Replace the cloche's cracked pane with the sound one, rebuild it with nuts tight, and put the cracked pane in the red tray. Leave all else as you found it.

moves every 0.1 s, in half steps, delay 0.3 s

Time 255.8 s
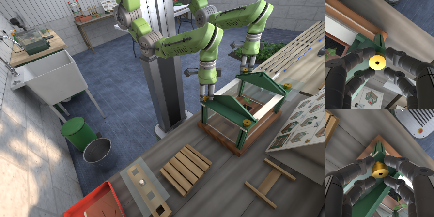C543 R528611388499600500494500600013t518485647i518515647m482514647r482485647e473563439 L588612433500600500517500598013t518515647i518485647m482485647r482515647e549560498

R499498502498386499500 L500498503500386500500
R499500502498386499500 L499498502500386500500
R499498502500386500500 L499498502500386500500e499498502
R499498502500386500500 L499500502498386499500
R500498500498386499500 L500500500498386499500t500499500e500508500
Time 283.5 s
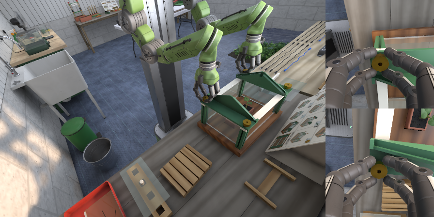C543 R528612387500600500583500444011t519486647i518513647m482515647r482485647e474571438 L588613433500600500568500426015t518515647i518485647m482485646r482515646e549570497

R497500500500394500500 L499500502500394500500m500502500
R500498500500394500500 L499498502500394500500r500498500
R499498502500394500500 L499500502500394500500m500501500
R500498503500394500500 L499500502500394500500
R499500502500394500500 L499498502500394500500
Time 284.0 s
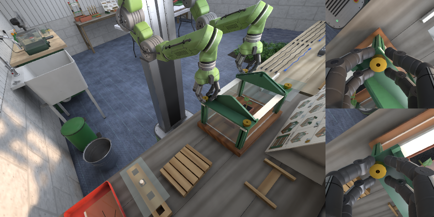C543 R528612388500600500594500535013t519486647i518515647m482515647r482485647e473567439 L588613433500600500599500513013t518515647i518485647m482484647r482516647e549567498

R499500502500394500500 L499498502500394500500
R499500502498394499500 L499500502500394500500
R500498503498394499500 L499500502498394499500
R499498502500394500500e499494502 L499498502498394499500e499490502
R499498502500394500500 L499498502500394500500
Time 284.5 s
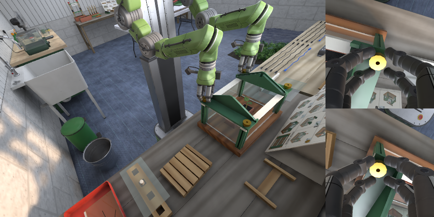C543 R528612388500600501526500597013t519486647i518515647m482514647r482486647e472563439 L588613433500600501547499588013t518515647i518485647m482485647r482515647e549562498

R499500502500394500500 L500500503500394500500
R499500502500394500500t500503500i500497500m500497500r500503500 L500500503500394500500t500497500i500503500m500503500r500497500
R499498502498394499500t500505500i500495500m500495500r500506500 L499498502498394499500t500495500i500501500m500505500r500495500
R499498502498402499500t500505500i500495500m500495500 L499498502498402499500t500495500r500495500
R500498503500438500500t500505500i500499500m500495500r500506500 L499498502500436500500t500499500m500505500r500494500
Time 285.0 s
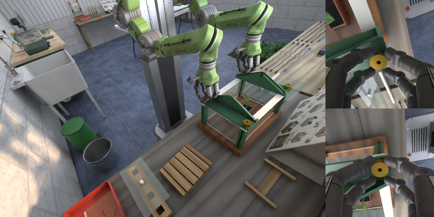C543 R528613388499600500436499577013t519486647i518515647m482514647r482486647e472560440 L588613433500600501455500589013t518515647i518485647m482485646r482515647e549559499

R499500502500476500500t500505500m500495500r500506500 Lm500505500r500494500
Rt500505500m500494500 Lt500500499m500505500r500495500
R499498502500506500500t500503498i500492497m500494497r500506497 L502498501498508499500t500497499i500503499m500502499r500498499
R500498503500542500500t500505497i500488496m500491495r500509495 L500498503498542499500t500493497i500508497m500506497r500494496
R500498503500582500500t500506497i500487496m500489495r500510495e500494500 L499498502500580500500t500493498i500507498m500505497e500520500
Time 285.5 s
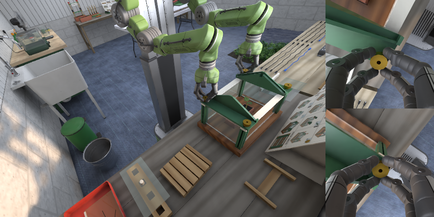C543 R528612388500600500405500530003t519493647i518512647m482508647r482494647e472559440 L588613433500600501414499551010t519512647i518486647m482492647r482507647e548556499

R499498502500602500500t500507497i500489496m500488495r500511495 L499500502500602500500i500506498
R499498502500606500500t499508497i500488496m500487495r500512495 L500500503500608500500t499496498i500507497m500506497r500493497
R500498503500606500500i500487495m500486494r500513494 L500498503500606500500t499496498i500508497m500507497r500492497
R500498503500606500500t499509496i500487494m500485493r500514493 L500498503500606500500t499495498i500509496m500508496r500490496
R500498503500606500500 L500498503500606500500t500494497i500510495m500510495r500489495
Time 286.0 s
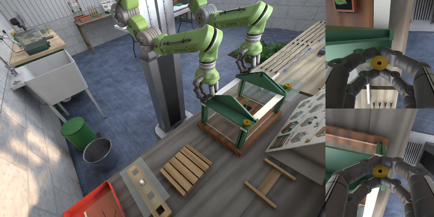C543 R528612388500600500436500577000t519495646i518507646m482507647r482495646e472559440 L588613433500600500455500589003t519509646i518489646m482494646r482506646e548560499

R500498503500606500500 L500498503500606500500t500493497i500511495m500511495r500488494
R500498503500606500500 L500498503500606500500
R500498503500606500500 L500498503500606500500t500493497
R500498503500606500500e502508497 L500498503500606500500e504520495
R500498503500606500500 L500498503500606500500
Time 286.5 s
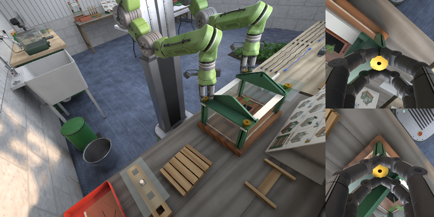C543 R527612388500600500526500597000t519494646i518506646m482507647r482495646e472564440 L588613433500600500547500588000t519507645i518490645m482494646r482506646e549563498

R500498503500606500500 L500498503500606500500
R502498501500606500500 L500498503501606498500
R502498501500606500500 L499498504501606498500i500511496m500512495r500487495
R500498503500606500500 L499498504500606500500
R500498503500606500500 L500498503500606500500t499496498r500487494
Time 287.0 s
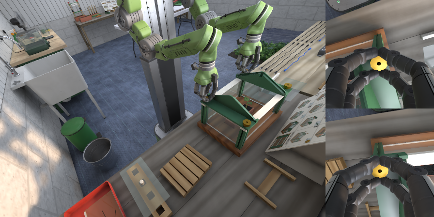C543 R527612388500600500594500535000t519494646i518506646m482507647r482495646e473568439 L588613433500600500599500513000t519504644i518491645m482494646r482506646e549568498

R502498501500606500500 L502498504500606500500
R503498502500606500500 L502500504500608500500
R502498504500608500500 L502500504501608498500
R500498503500606500500 L502500507501606498500t499495498
R500498503500600500500 L503498505500598500500i500509496m500510495
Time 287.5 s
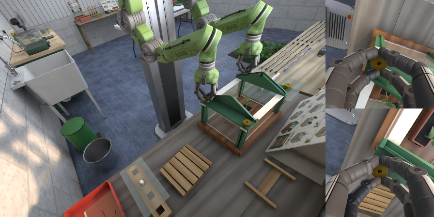C543 R527612388500600500583500444000t519494647i518505646m482507647r482496646e474572438 L588613433500600499568500427000t519504644i518492645m482495646r482506646e550571497

R503498502500564500500r500513494 L503498505500564500500r500487494
R503498502500526500500 L505498504500526500500
hold
hold
Rm500485493r500512494
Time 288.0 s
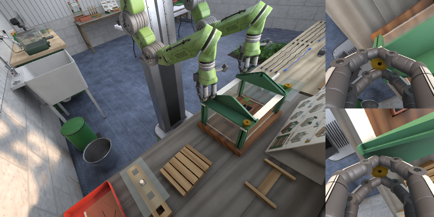C543 R527612388500600500522500402000t519494647i518505646m482507647r482496646e474575437 L587613433500600500499500400000t519502644i518494645m482499644r482506646e550573496

Rt500506497i500494497m500490495r500507496 Lt499501500i500505498m500502498r500491496
Rt500498499i500502499m500500498r500497499 Lt499508502i500498500m500493501r500501498
Rt500493500i500509501m500506500r500490501 Lt499512503i500493502m500487502r500507500
Rt499493500i500510501m500506500r500489501 Lt500512503i500492502m500486503r500509501
Rt499494500i500510501r500488501 Lt500509502i500493502m500486503r500509501
Ri500505501r500487502 Lt500504501i500497501m500489503r500504501
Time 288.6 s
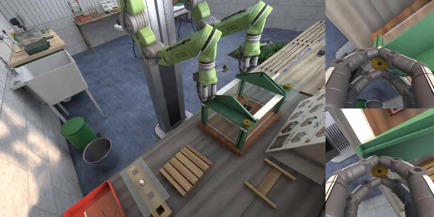C543 R527612387500600500521500402000t519491646i518507645m482509646r482495645e475575437 L587613433500600500498500400001t518508645i518491645m482496644r482508646e550573496

Rt500499500i500501500r500490501 Lt500501500i500499500m500493501r500501500
R500500503500492500500r500497500 L500500503500492500500t500499500m500501500r500499500
R498500503500456500500i500499500r500503500 L496500502500460500500e500502500
R496500502500418500500i500499500 L496500502500426500500t500499500
R499500502500398500500 L499498502500408500500m500502500r500498500
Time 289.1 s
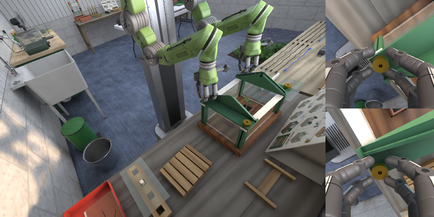C543 R528612388500600500523500403015t518485646i518516646m482514647r482481647e475575437 L588613433500600500500500400014t518516647i518485647m482482647r482516647e550573496

R500498503500394500500r500502500 L500500503500402500500
R500498503500394500500e496478505 L500498503500402500500r500499500e499494502
R499500504500394500500 L499500502500404500500
R499500502500394500500 L500498500500404500500
R500500500500396500500 L499500502500402500500
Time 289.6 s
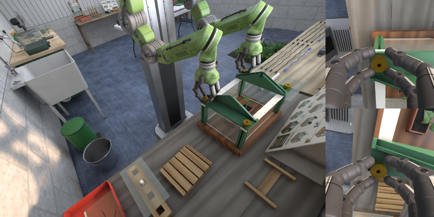C543 R528612388500600500588500452013t518485647i518514646m482514647r482485647e474571438 L588613433500600500570500429013t518515647i518485647m482485647r482514647e550572497

R500498500500396500500 L502498501500402500500m500502499
R499498502500394500500 L499498502500404500500t500497500i500503500m500504499r500497500
R498498503500394500500 L499498502500404500500t500494500i500505500m500502500r500494500
R500500503500394500500 L499500502500410500500i500505500
R500500503500394500500m500502500 L500500503500442500500t500494500i500505500r500494500
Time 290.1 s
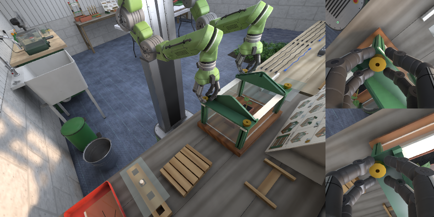C543 R528612388500600500590500544013t518485647i518514646m482513646r482485647e473567439 L588613433500600500600500508012t518514647i518486647m482485647r482514647e549568497

R500500503500394500500 Lt500494500i500505500r500494500
R499500502500394500500 L499498502500496500500i500505500
R500498500498394499500m500502501 L500500500500506500500t500498499i500504498m500505498r500496498
R500498500498394499500t500501500 L500500500500538500500t500496497i500509495m500511496r500492495
R499498502500394500500 L499500502500574500500t500495497i500510495m500511496r500491495
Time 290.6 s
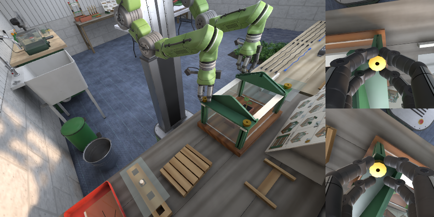C543 R528612388499600500517500599013t518485647i518514646m482514646r482485647e473563439 L588613433500600500587500549000t518505647i518491648m482486647r482506648e549566498

R498500503500394500500m500499500 L499498502498594499500t500495497i500511495r500492496
R499498502500394500500m500497500r500503500 L500498503498598499500t500495497i500511495m500511495r500490495
R500498503500394500500m500494500r500505500 L500498503500598500500t500497499i500508497m500508497r500492497
R500498503500402500500r500505500 L500498503500598500500t500497499i500509497
R499500504500436500500m500494500r500505500e498482503 L501498506500598500500t500497499i500511495m500508497r500491496
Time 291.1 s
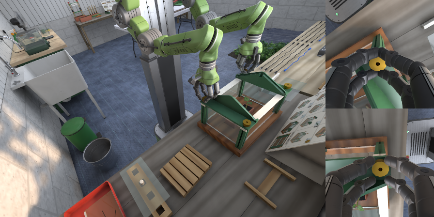C543 R528613388500600500429500571013t518486647i518515647m482514647r482486647e472560440 L588614433500600500600500490000t519502645i518494646m482491646r482504645e549568498

Rm500494500r500505500 L501498506500596500500t500495498i500513494m500509496r500489495
Rm500495500r500505500 L502498507500598500500i500514493r500488494e504518495
R500498503500508500500t500504499i500494498m500495497r500505498e500500500 L502498507500598500500m500508496e502512497
R500498503500542500500t500508497i500489496m500490494r500509495e500502500 L504498508500598500500e501502498
R500498503500582500500t500510496i500486495m500486493r500513493 L505498507500592500500
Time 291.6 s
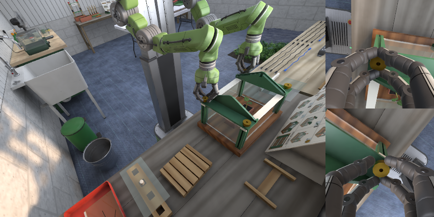C543 R528613388500600500405500530013t518486647i518515647m482507648r482493647e472557440 L587613432499600500556500417000t519502645i518491647m482496644r482504646e550571496

R500500503500602500500m500487494 L505500507498560499500t499494497i500516493r500485493
R503498502500606500500 Le504516495
R505498504499608502500m500486494 L506500505501504498500
R505500504499608502500
R503502502500606500500
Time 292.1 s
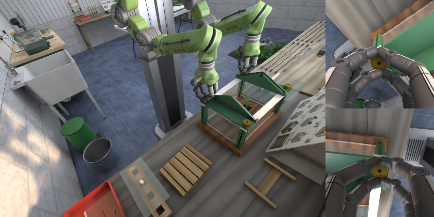C543 R527612388500600500443500583000t519492644i518505643m482507646r482495645e472559440 L587613433500600499499499400000t519502645i518491647m482499643r482508648e550573496

R503502502500606500500
R505502504500608500500
R505502504500608500500e501510498 Le501508498
R503502502500608500500
R503500502500608500500 L508500506500500500500
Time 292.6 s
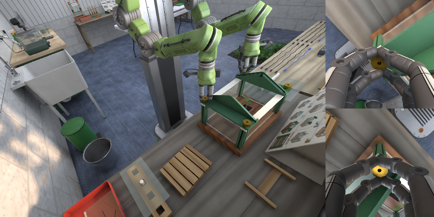C543 R527612388500600500534500594000t519492644i518503643m482507647r482496645e472564439 L587613433500600500499500400000t519502645i518491647m482499643r482508648e550573496

R505500504501610498500t500506498
R506500505501610498500m500483492
R503502502502608501500t500505498i500498499m500484492r500505498
R503500502502606501500
R502500504500606500500t500501502i500502504m500495499r500496504
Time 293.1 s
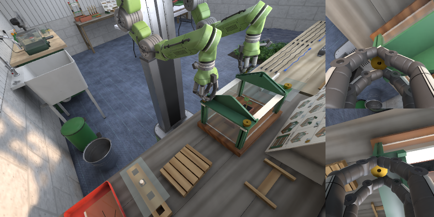C543 R527612388500600500597500526000t519491645i518503643m482509648r482500643e473568439 L587613433500600500499500400000t519502645i518491647m482499643r482508648e550574496

R501502506500606500500
R501502506500606500500t500502501i500500502
R501502506502606501500t500501500m500493497
R502502507502608501500t500505498i500493497m500486494r500500501
R501502508500600500500t500509496i500489495m500481492r500504498
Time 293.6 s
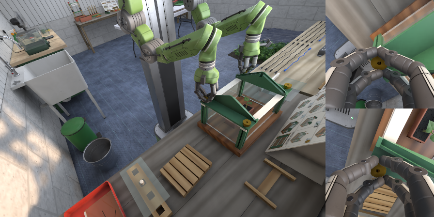C543 R527612387501600500577499437000t519492647i518507647m482512649r482501644e474572438 L587613433500600500499500400000t519502645i518491647m482499643r482508648e550574496

R503502510500564500500t500511495i500487494m500478490r500506497
Re498496503
hold
hold
R502502507500500500500
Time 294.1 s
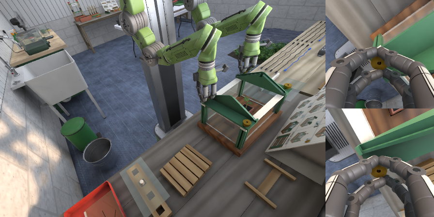C543 R527612387500600500521500402000t519493647i518504646m482511649r482502643e474574438 L587613433500600500499500400000t519502645i518491647m482499643r482508648e550574496

hold
hold
hold
R503502505501492498500t499505497i500494496m500484492r500501499 L508498506t499499498i500511495m500500499r500488494
R503502505500460500500t499498499i500503499m500495496r500491502 Lt499507500i500501497m500492502r500499497
R502502507502424501500t500493500i500509501m500502498r500484504 L506496505t499513502i500495500m500487504r500506499
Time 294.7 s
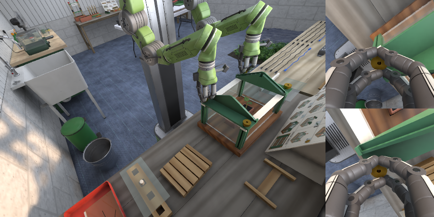C543 R527612387500600499521499402000t519493646i518504646m482511649r482502643e474574438 L587613432500600500498500400000t519502645i518491647m482499643r482508648e550574496

R504500508502406501500i500509501m500504498r500484504 L506490505t499513502i500494500m500485505r500507499
R502502507500402500500t500494501r500484504 L506484505t499511502i500494501m500483506r500505500
R502502507500400500500r500485504 L505476507t500504500m500484505
R502500504500400500500t500499500r500489503 L503468505t501500500i500499500m500492502
R502498504501400498500r500498501 L499472504t500498500m500500499
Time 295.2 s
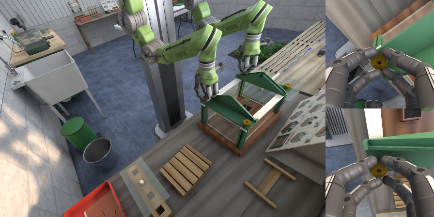C543 R527612387500600500566500425009t519487646i518512646m482513647r482492644e474572438 L587612433500600500498500400012t518515647i518487647m482492644r482514646e550573496

R499498502500400500500i500503501r500503499 L499480502m500504499
R499500502500402500500i500502501r500505499 L497490500
R499500502500404500500t500503500i500498500m500498500r500505499
R499500502500404500500t500505500i500495500m500496500r500506500
R499498502500410500500t500502500m500496500r500505500 L499498502
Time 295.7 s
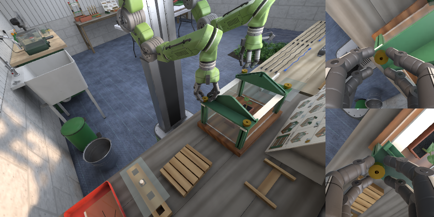C543 R528612388500600500600500504013t519485646i518514646m482514646r482482647e473569439 L588606433500600500499500400015t518516647i518484647m482483647r482515647e551569495

R500498503500442500500t500498500i500495500m500497501r500505500
R500498503500476500500i500495500m500496501r500506500
Ri500495500m500496500r500506500
R500500500500506500500i500496500m500495500r500506500
R497500500500540500500t500504499i500496498m500496498r500505497
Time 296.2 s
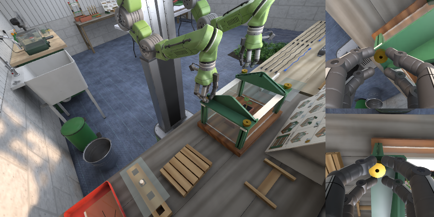C543 R528612388500600501574500567006t519487647i518509647m482509647r482489647e473566439 L588605433500600500499500400015t518515647i518484647m482484647r482515647e551569495

R499500502500576500500t500508498i500492496m500491496r500510495
R499500502500594500500t500509497i500491495m500490495r500510494e501508498
R499498502500596500500i500491496m500489495r500511495
R498500503500598500500i500494498m500490496r500509497
R496502505500598500500t499506498i500493497m500488495r500509496
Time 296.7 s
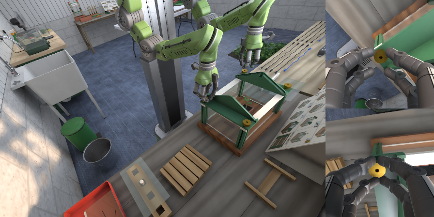C543 R528612388500600501593500538000t519489646i518503645m482506646r482494646e473568439 L588606433500600500499500400015t518515647i518484647m482484647r482515647e551569495

R495502506500598500500t499500501i500502502m500497500r500499502
R495502506502598501500t499503501r500498502
R497504508502598501500t500504500
R498504509503598500500t500506500
R498504509501598498500t500503499i500497499m500490496r500498502
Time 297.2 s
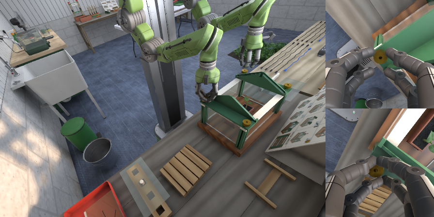C543 R528612387500600499589499454000t518489647i518503646m482510649r482499644e474571438 L588606433500600500499500400015t518515647i518484647m482484647r482515647e551569495

R500504510500592500500t500507497i500491496m500483493r500501500
R500504510502558501500t500510495i500486493m500478490r500505498
R498504509503522500500t500511495i500486493m500477490r500505498
Rt500510495m500477489
hold
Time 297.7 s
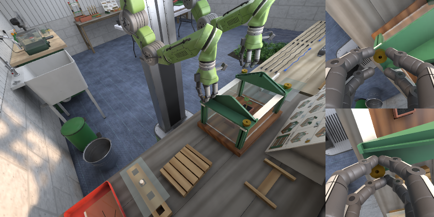C543 R528612387500600499525499403000t519492647i518504647m482513650r482504642e475574437 L588606433500600500499500400015t518515647i518484647m482484647r482515647e551569495

L499500502
Rt500505497i500492496m500483492r500499500 L497510500
Rt500498499i500503499m500494495r500489503 L494520501t500499500i500502500m500501500r500499500
R498508506t500493500i500511500m500501497r500482504 L494530501i500501500
R496510505t500493500i500511501m500503498r500481505 L494532501
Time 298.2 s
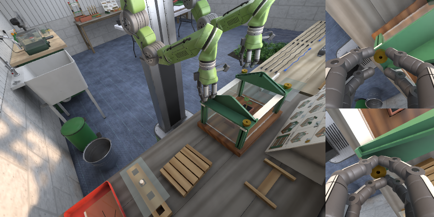C543 R528612387500600499521499402000t519492647i518504646m482513650r482504642e475574437 L588606433500600500499500400015t518515647i518484647m482484647r482515647e551570495

R493512502r500481506 L497528500
R492514504t500498500r500479508 L498522503
R492512504i500501500r500477509 L499512502
R492512504502494501500t500501500m500499500r500474511 L497504500500494500500
R492512504502462501500r500471512 L497502500500460500500
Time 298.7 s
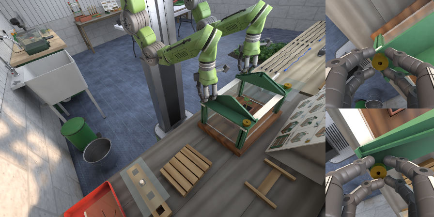C543 R528613387500600499521499402014t519485646i518514647m482515647r482499639e474575438 L587614433500600500499500400013t518514647i518486647m482485647r482514647e550574496

R492512504502426501500r500469512 L497502500500426500500r500502501
R493512505503406500500r500467512 L497502500501406498500r500504501
R495516503503400500500r500466511e492486507 L497500500503402500500e499494502
R493518502503400500500r500466510 L498498499500402500500r500501500
R492520504502400501500r500468509 L500498497500404500500
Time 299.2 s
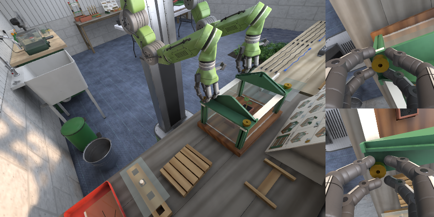C543 R528612387500600499559499420013t519486646i518515647m482514647r482493642e474573438 L587614433500600500541500409013t518514647i518486647m482485647r482514647e549572497

R489522501503400502500 L498500499500404500500r500499500
R490524500503400502500 L498498496500404500500
R490524497502400501500r500475508 L498500496500402500500
R497510495502400497500t500502500i500497500m500499500r500502500 L498500496500402500500t500497500i500503500m500504500
R498498499501402498500t500505500i500495500r500523496 L498498499500402500500t500495500i500506500m500506500
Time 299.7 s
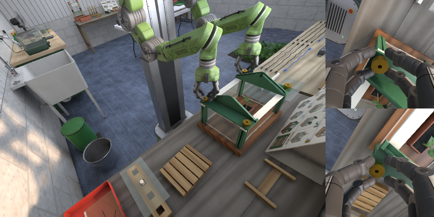C543 R527613388499600500600501494013t519486646i518514647m482514647r482471650e473570439 L587614433500600499596500473013t518514647i518486647m482485647r482515647e549570497

R499496502500408500500i500495500r500483496 L498498503500410500500t500495500m500505500
R499498504500442500500t500505500i500499500r500475496 L499500504500442500500i500506500m500504501
R500500503500478500500t500505500r500479497 Lt500501500i500506500m500505500
R500500503500496500500t500505500r500495497 Lt500498499i500503499m500503499r500497499
R500500503500506500500 L499500502500506500500t500495498i500506496m500507496r500492497
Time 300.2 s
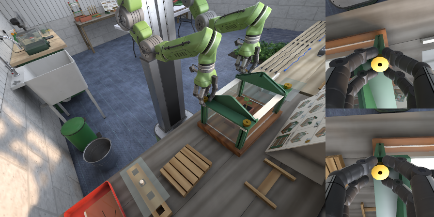C543 R526614387500600500575500566004t519491646i518511647m482510646r482457650e473567439 L587614433500600500588500548002t518509647i518491647m482491647r482514647e549566498

R500500503500540500500r500504500 L499500502500538500500t500494498i500506496m500507496r500491497e499498502
R502500504500576500500r500504500 L500498503500574500500m500506497r500494498
R503498502499594502500r500505500 L500498503500594500500t500495498i500506497m500506497r500496498
R502498501499598502500r500504499e501508498 L500498503500598500500t500496498i500507497m500506497r500494498
R500498500500598500500r500505500 L500498503500598500500t500496498i500510496m500506497r500493497
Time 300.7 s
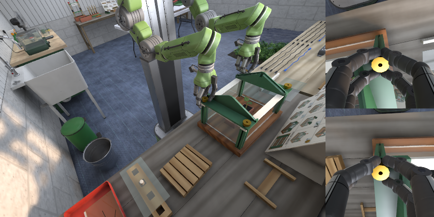C543 R527614387500600501589500546002t519494647i518512647m482512646r482455647e472569439 L587614433500600500597500525000t518506645i518495645m482495645r482509645e549566498

R499500502500598500500r500505500 L500498503500598500500t500495498i500511495m500507497r500491497
R499498502498598499500r500505500 L500498503500598500500t500494497i500513494m500508496r500490496
R499500502500598500500r500505500 L500498503500598500500
R500500500500598500500r500505500 L500498503500598500500i500514494r500489495
R500500500500598500500r500505500 L500500503500598500500
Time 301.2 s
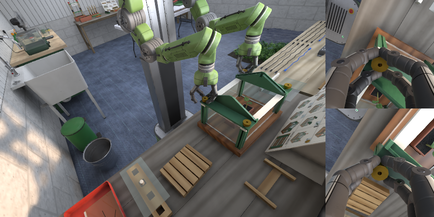C543 R527614388500600500592500461000t519494647i518509646m482513647r482461647e473572439 L587614433500600500581500442000t519504645i518493646m482499644r482510646e549569497

R499500502499596502500i500501500r500505500 L499498504498598499500
R499498502499590502500r500505500 L500498503497592500500
R500498500500558500500r500505500 L502498501500558500500t499496499
R500500500r500505500 L500500500500524500500
R500500500500504500500r500505500 Lr500488495
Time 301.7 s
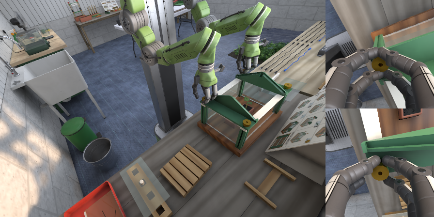C543 R527614388500600500531500405002t519494647i518512647m482513647r482468647e474575438 L587614433500600500509500400000t520502644i518493646m482501643r482510645e549573497

Rr500505500 Li500515493m500505498
Rr500505500 Lr500487495
Rt500491500i500502500r500512500
Rt500488500i500503500m500501500r500510500 Lt499500499i500510495m500500499r500491496
R499500502500492500500t500487499 L502498501t499507501i500500498m500491502r500498499
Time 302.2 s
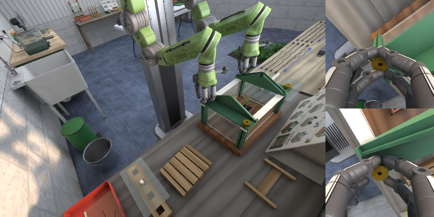C543 R527614387500600500521500402001t519495647i518512647m482513647r482476647e474575438 L587614433500600499499499400000t520502645i518492647m482501643r482511646e549573497

R499500502500458500500t500496500 Lt499512502i500493499m500485503r500504500
R499498502500418500500t500501500m500501500 L500498503t499511502i500492500m500484504r500505500
R500498503500398500500 L500490503t499508502i500493501m500484504r500506501
R500500503500394500500 L500482503t499503500m500492501r500506501
R498500503500394500500 L499474502i500499500m500499500r500503501
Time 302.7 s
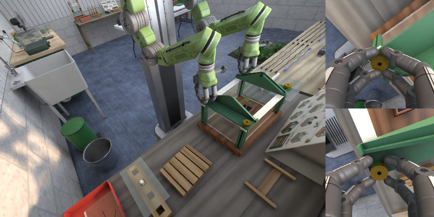C543 R527614387500600500548500412015t519484647i518515647m482514647r482485647e474575438 L587614433500600500498500400010t519513646i518487646m482489645r482512646e549573497

R496500502500394500500 L499468502t500499500r500501500
R502500507501394498500 L499472502r500499500
R503502510502394501500 L500480503
R502502507499392502500 L502490504
R502498504499394502500
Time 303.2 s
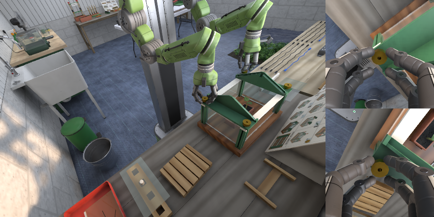C543 R526614387501600501599499488014t519485647i518515647m482515647r482486647e473571439 L586608432500600500498500400015t518515647i518484647m482484647r482517647e550570496

R499500502500394500500
R499500502500394500500
R499502502500394500500m500506502
R499500504500394500500m500508502
R501500506500394500500m500507502
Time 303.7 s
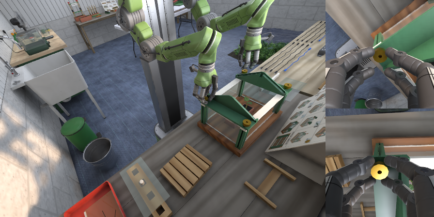C543 R527614387500600500567500574014t519485647i518515647m482509645r482486647e473568439 L587606433500600500498500400015t518515647i518484647m482484647r482516647e550569496

R500498503498394499500
R500500503500394500500
R499500502499394502500
R499498502498394499500m500498499
R499498502498394499500t500503500i500497500m500495499r500503500
